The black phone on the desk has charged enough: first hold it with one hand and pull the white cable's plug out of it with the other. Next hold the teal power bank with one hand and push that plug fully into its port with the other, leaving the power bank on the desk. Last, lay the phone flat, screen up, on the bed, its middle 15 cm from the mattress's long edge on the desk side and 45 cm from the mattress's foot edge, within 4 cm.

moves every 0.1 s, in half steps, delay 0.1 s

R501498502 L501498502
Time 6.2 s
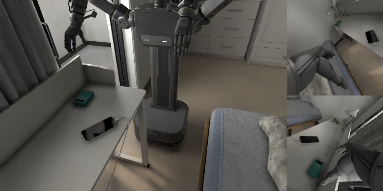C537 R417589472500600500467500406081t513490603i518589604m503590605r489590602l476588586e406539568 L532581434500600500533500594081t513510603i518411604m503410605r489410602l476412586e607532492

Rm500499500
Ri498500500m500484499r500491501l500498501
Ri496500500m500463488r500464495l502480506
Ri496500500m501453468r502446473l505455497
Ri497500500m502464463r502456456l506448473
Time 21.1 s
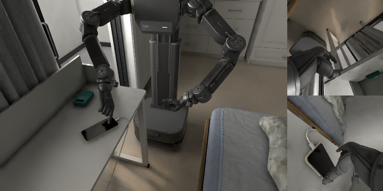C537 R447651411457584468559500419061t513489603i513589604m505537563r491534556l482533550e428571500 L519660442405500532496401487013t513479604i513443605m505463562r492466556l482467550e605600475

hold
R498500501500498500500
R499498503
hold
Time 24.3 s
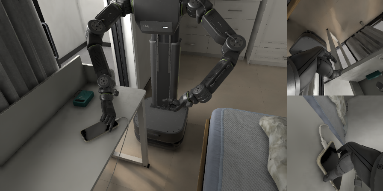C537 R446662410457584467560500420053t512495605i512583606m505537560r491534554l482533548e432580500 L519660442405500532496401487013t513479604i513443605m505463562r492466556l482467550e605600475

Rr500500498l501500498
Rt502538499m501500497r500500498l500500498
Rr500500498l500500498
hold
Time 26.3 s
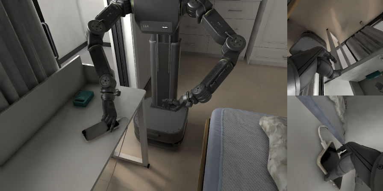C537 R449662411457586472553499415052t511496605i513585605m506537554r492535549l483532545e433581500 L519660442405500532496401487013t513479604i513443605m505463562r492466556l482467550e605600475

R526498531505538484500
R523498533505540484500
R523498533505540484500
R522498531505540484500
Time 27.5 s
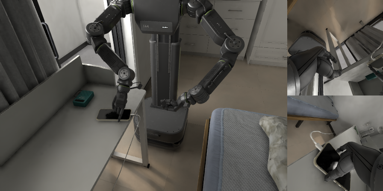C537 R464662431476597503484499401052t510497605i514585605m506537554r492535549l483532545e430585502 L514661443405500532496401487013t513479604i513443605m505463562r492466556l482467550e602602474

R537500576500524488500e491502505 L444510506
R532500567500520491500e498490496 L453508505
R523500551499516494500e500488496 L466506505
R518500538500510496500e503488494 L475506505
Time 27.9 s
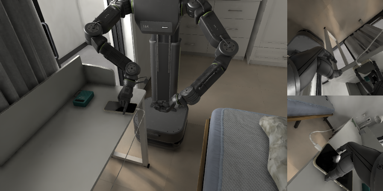C537 R470662442482598504472499404052t510497605i514585605m506537554r492535549l483532545e429584503 L506663443405500532496401487013t513479604i513443605m505463562r492466556l482467550e597604473

R510500522501506497500 L486504503
L492500502
hold
hold
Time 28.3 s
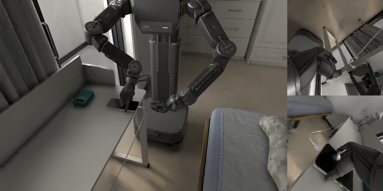C537 R471662445483599505468499405052t509497605i514585605m506537554r492535549l483532545e429583502 L503663443405500532496401487013t513479604i513443605m505463562r492466556l482467550e594606472

hold
hold
hold
hold
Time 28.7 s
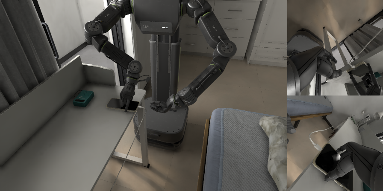C537 R471662445483598505468499405052t510497605i514585605m506537554r492535549l483532545e429583502 L503663443405500532496401487013t513479604i513443605m505463562r492466556l482467550e594605472

hold
hold
hold
hold
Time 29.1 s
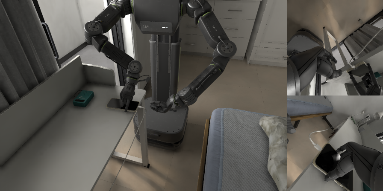C537 R471662445483598505469500405052t510497605i514585605m506537554r492535549l483532545e429583502 L503663443405500532496401487013t513479604i513443605m505463562r492466556l482467550e594605472

hold
L481498499500498500500
L463498495500494500500
L449498494500494500500
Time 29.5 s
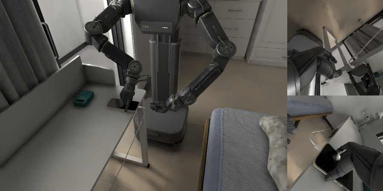C537 R471662446483598505468499405052t510497605i514585605m506537554r492535549l483532545e429583502 L501663443405500531496401487013t513479604i513443605m505463562r492466556l482467550e593606472

L446498493500494500500
L449498494500496500500
L454498495500496500500
L462498498
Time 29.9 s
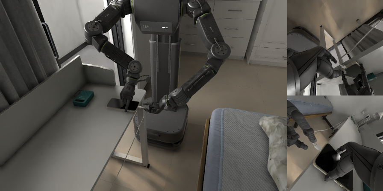C537 R471662446483598505469500405052t510497605i514585605m506537554r492535549l483532545e429583502 L492663441404500528496401486013t513479604i513443605m505463562r492466556l482467550e586607470

L472498499
L486498499
L494498501
hold
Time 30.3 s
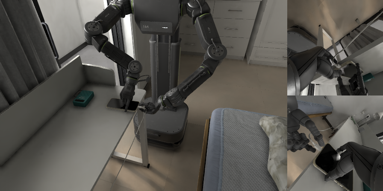C537 R471662446483598505469500405052t510497605i514585605m506537554r492535549l483532545e429583502 L488663441404500527497401486013t513479604i513443605m505463562r492466556l482467550e583608470

hold
Lt500495500i500505500
hold
Li500506500
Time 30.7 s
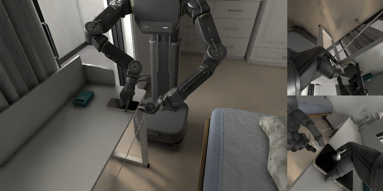C537 R471662446483598505469500405052t510497605i514585605m506537554r492535549l483532545e429583502 L488663441404500527497401486009t513476604i513446606m505463562r492466556l482467550e583608470

Lt500496500i501506500
Lt500497500i501506500
Lt500496500i501506500
Lt500496500i501506500
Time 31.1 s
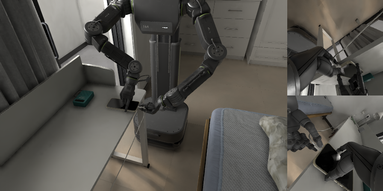C537 R471662446483598505469500405052t510497605i514585605m506537554r492535549l483532545e429583502 L488663441404500527497401486002t513472604i514452606m505463562r492466556l482467550e583608470

Lt500496500i500501499
Lt500496500
Lt499500500i500503499
Lt500494498i501512497m500500499r500500499l500500499
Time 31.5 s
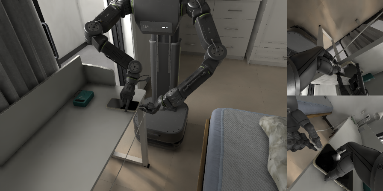C537 R471662446483598505469500405052t510497605i514585605m506537554r492535549l483532545e429583502 L488663441404500527497401486000t513469605i514452606m505463562r492466556l482467550e583608470

Lt501488495i503519494m500500497r500500497l500500498
Lt502483493i504522491
Li504520491m500500497l501500498
Lm500500497r500500498l501500498
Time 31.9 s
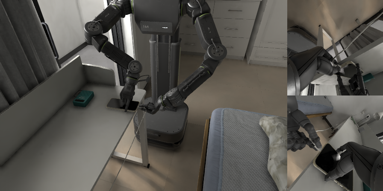C537 R471662446483598505469500405052t510497605i514585605m506537554r492535549l483532545e429583502 L488663441404500527496401486000t513468604i514455606m505463559r492466553l482467548e583608470

Lr500500498
Lm500500497r500500498l500500498
hold
Lm500500498r500500498l500500498
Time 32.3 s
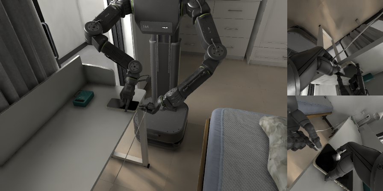C537 R471662446483598505469500405052t510497605i514585605m506537554r492535549l483532545e429583502 L488663441404500527496401487000t513468604i514455606m505463556r492466551l482467546e583608470

Lm500500498r500500498
Ll501501500
hold
Lm500500499
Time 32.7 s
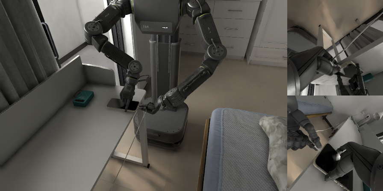C537 R471662446483598505469500405052t510497605i514585605m506537554r492535549l483532545e429583502 L488663441404500527496401487000t513468604i514455606m505463554r492467549l483468545e583608470

hold
hold
hold
hold
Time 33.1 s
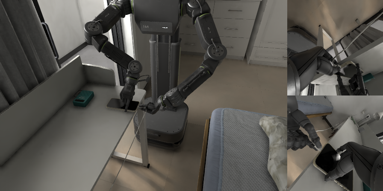C537 R471662446483598505469500405052t510497605i514585605m506537554r492535549l483532545e429583502 L488663441404500527496401487000t513468604i514455606m505463554r492467549l483468545e583608470

hold
hold
hold
L511498499e503492496
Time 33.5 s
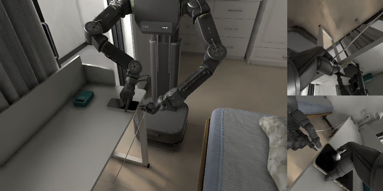C537 R471662446483598505469500405052t510497605i514585605m506537554r492535549l483532545e429583502 L488663441404500527496401487000t513468604i514455606m505463554r492467549l483468545e583608470

L522496495
R499502503 L533498493
L536498491
L541498491
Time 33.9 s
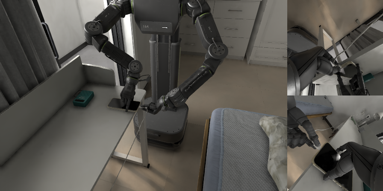C537 R472662445484599505469500405052t514496605i516585605m506537554r492535549l483532545e430583502 L491663440404500528497401487000t513468604i514455606m505463554r492467549l483468545e585607470

L538498490
L527498495
Lt502488495l500501500
Lt502487494
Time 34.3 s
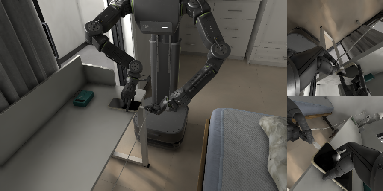C537 R473662445484599505469500405052t516496605i517585606m506537554r492535549l483532545e430583502 L495663439404499528497401487000t513465603i514458605m505463554r492467549l483468545e587606470

Li502512495
hold
hold
hold
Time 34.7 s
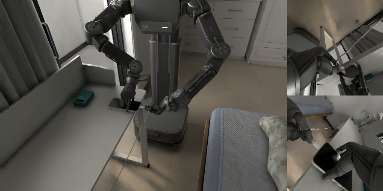C537 R473662445484599505469500405052t516496605i516585606m506537554r492535549l483532545e430583502 L495663439404499528497401487000t512464603i514456606m505463554r492467549l482469545e587606470

hold
hold
Lt503488495
hold
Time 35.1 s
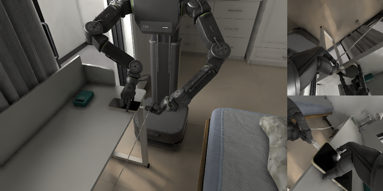C537 R473662445484599505469500405052t516496605i516585606m506537554r492535549l483532545e430583502 L495663439404499528497401487000t512464603i514456606m505463554r492467549l482469545e587606470

hold
hold
hold
hold
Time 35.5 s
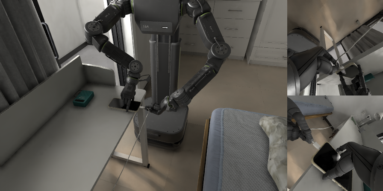C537 R473662445484599505469500405052t516496605i516585606m506537554r492535549l483532545e430583502 L495663439404499528497401487000t512464603i514456606m505463554r492467549l482469545e587606470

hold
hold
L504500500t501504502i501504498m500500509r500500503l500499503
L498500501t501512502i499490499
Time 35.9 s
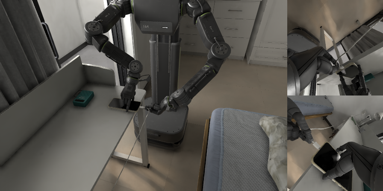C537 R473662445484599505469500405052t516496605i516585606m506537554r492535549l483532545e430583502 L495663439404499528497401487000t511464603i514455606m505463555r492467550l482469546e587606470

L493500504t501518502i498485498r500500503
L487498505t501516500i498482498
L480498509t500506500i499492500r500500502l500500501
L479500507t500499499i500500501l500500501
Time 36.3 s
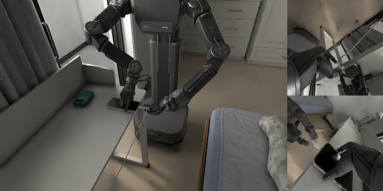C537 R472662446484598505468500405052t513497605i514585605m506537554r492535549l483532545e429583502 L493663439404500527497401487018t513482605i512440604m505463562r492467553l482468548e586606470

L482500508r500500502l500500501
L483500507i500503501l500500501
L485498506t500499500r500500501
L485498506l500499501
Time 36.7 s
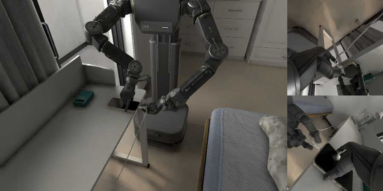C537 R472662446484599506468500405052t513497605i514585605m506537554r492535549l483532545e429583502 L490663440404500527497401486013t513478604i513443605m505463562r492467555l482468549e584607470

L487498505
L489498504
hold
hold
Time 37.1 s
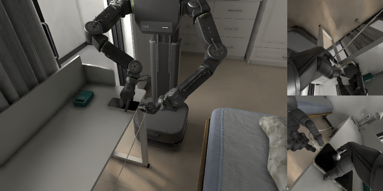C537 R472662446484599506468500405052t513497605i514585605m506537554r492535549l483532545e429583502 L488663441404500527497401487013t513478604i513443606m505463562r492467555l482467550e583607470

hold
hold
hold
L501500497500504500500
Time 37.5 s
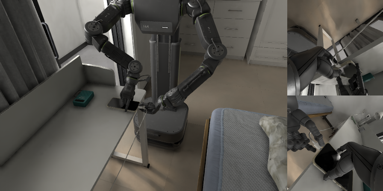C537 R472662446484599506468500405052t513497605i514585605m506537554r492535549l483532545e429583502 L488663441404500527497401487013t513478604i513443606m505463562r492467555l482467550e583607470

L502500495500508500500
hold
hold
hold
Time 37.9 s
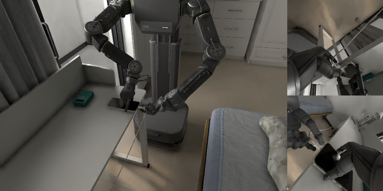C537 R472662446484599506468500405052t513497605i514585605m506537554r492535549l483532545e429583502 L489663440405499531496401486013t513478604i513443606m505463562r492467555l482467550e581607469

Lt500498500i500504500
Lt500496500i500506500
Lt500496500i501506500
Lt500496500i501506500
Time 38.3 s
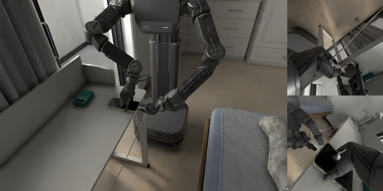C537 R472662446484599505468500405052t513497605i514585605m506537554r492535549l483532545e429583502 L488663440405500531496401487007t513475604i513448606m505463562r492467555l482467550e581607469

Lt500496500i501506500
Lt500496500i501506500
Lt500496500i501506499
Lt500496500i500501499
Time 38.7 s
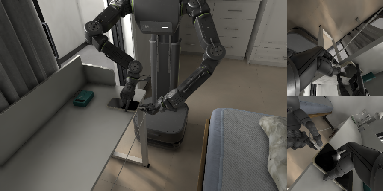C537 R472662446484598506468500405052t513497605i513585605m506537554r492535549l483532545e429583502 L489663440405500531496401487000t513471604i514453606m505463562r492467555l482467550e581607469

Lt500496500
Lt500499500i500503499
Lt501491497i502514496m500500499r500499499l501500499
Lt502482492i504523490m500500497r500500498l501500498
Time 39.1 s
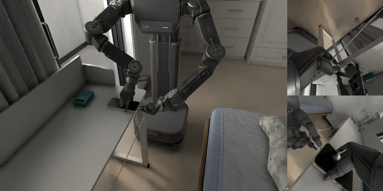C537 R472662446484599506468500405052t513497605i513585605m506537554r492535549l483532545e429583502 L488663440405500531496401487000t513469604i514453606m505463562r492467555l482467550e581607469

Lt503476488i506528485r500500497
Lm500500497l500500498
Lt503476488i505527485m500500497r500500498l500500498
Lr500500498
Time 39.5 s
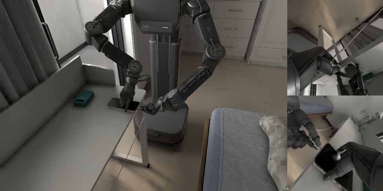C537 R472662446484599506468500405052t513497605i513585605m506537554r492535549l483532545e429583502 L488663440405500531496401487000t513468604i514455606m505463559r492467552l482467548e581607469

Lm500500497r500500498l500500498
hold
Li505527485m500500498r500500498l500499498
Lt503477489m500500498l501501500
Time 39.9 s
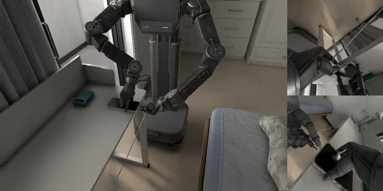C537 R472662446484599506468500405052t513497605i513585605m506537554r492535549l483532545e429583502 L488663440405500531496401487000t513467604i514455606m505463556r492467550l482467545e581607469

hold
hold
hold
hold
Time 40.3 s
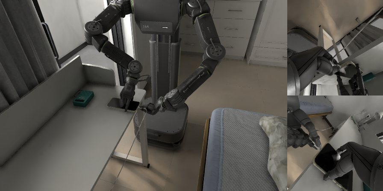C537 R472662446484599505468500405052t513497605i513585605m506537554r492535549l483532545e429583502 L488663440405500531496401487000t513467604i514455606m505463554r492467549l483468546e581607469

hold
hold
hold
hold
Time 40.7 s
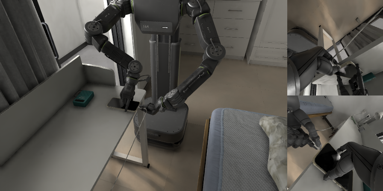C537 R472662446484599505468500405052t513497605i513585605m506537554r492535549l483532545e429583502 L488663440405500531496401487000t513467604i514455606m505463554r492467549l483468546e581607469

hold
L511498499
L519498494
L527500492
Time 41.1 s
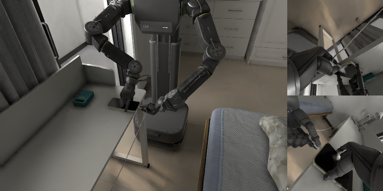C537 R472662446484599505468500405052t514497605i514585605m506537554r492535549l483532545e430583502 L489663440405500531496401486000t513467604i514455606m505463554r492467549l483468546e581607469

L531500490
L533500489
L526500493
L514500497
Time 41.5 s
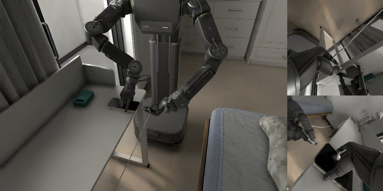C537 R472662446484598505468500405052t513497605i514585605m506537554r492535549l483532545e430583502 L494663438405500531496401487000t512467604i514455606m505463554r492467549l483468546e584607470

hold
L501500502
hold
hold
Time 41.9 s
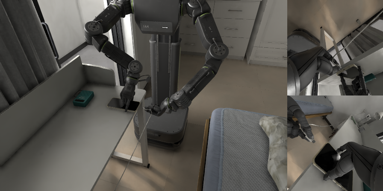C537 R472662446484599505468500405052t513497605i514585605m506537554r492535549l483532545e429583502 L495664437405500531496401487000t512467604i514455606m505463554r492467549l483468546e584607470

hold
hold
L497498504
hold
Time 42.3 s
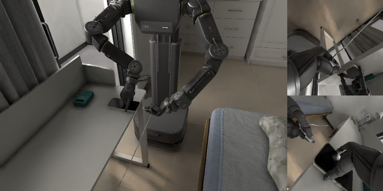C537 R472662446484599505468500405052t513497605i514585605m506537554r492535549l483532545e429583502 L495664438405499531496401487000t512467604i514455606m505463554r492467549l483468546e584607470

hold
hold
hold
L506498499l500501500
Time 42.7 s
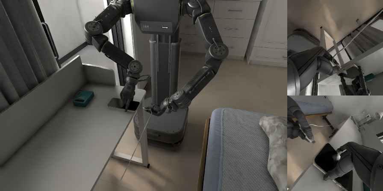C537 R472662446484599505468500405052t513497605i514585605m506537554r492535549l483532545e429583502 L495664438405500531496401487000t512467604i514455606m505463554r492467549l483468546e584607470

L511496499t502484494i503518492
L511496499
hold
hold
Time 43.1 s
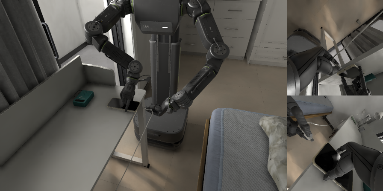C537 R472662446484598505468500405052t513497605i514585605m506537554r492535549l483532545e429583502 L497663437405500531496401487000t512468604i514455606m505463554r492467549l482469546e585607470

hold
R494500526497500495500e485490506
R493500549497500490500e469482515
R496500575496500484500e456482524
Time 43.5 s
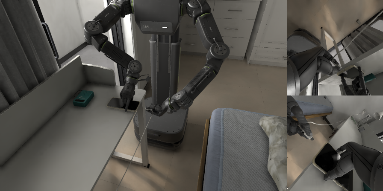C537 R471662449486599504468500405052t511497605i514585605m506537554r492535549l483532545e427581503 L497664437405499531496401486000t512468604i514455606m505463554r492467549l482469546e585607470

R506498586494502481500e454498532 L497496504499500498500
R518498591494502476500 L499492507502500492500
R527498586494502476500 L500486512504498486500
R528500576494502481500 L501484515506498485500
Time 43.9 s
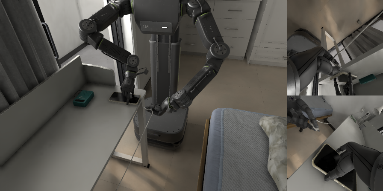C537 R473662462497600501468500405052t510497605i514585605m506537554r492535549l483532545e421581508 L496663438405502531494401486000t512468604i514455606m505463554r492467549l482469546e586606470

R526500563496502484500 L501486513504498486500
R521500550497502486500
R516498537
R508498523499500494500
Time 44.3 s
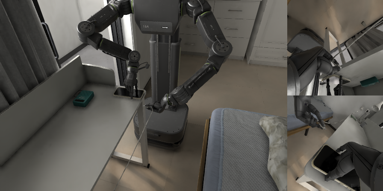C537 R478662473507600498467500406052t509497605i514585605m506537554r492535549l483532545e417585513 L497661439405508530487402483000t512468604i514455606m505463554r492467549l482469546e588603468

hold
hold
R501500502
hold
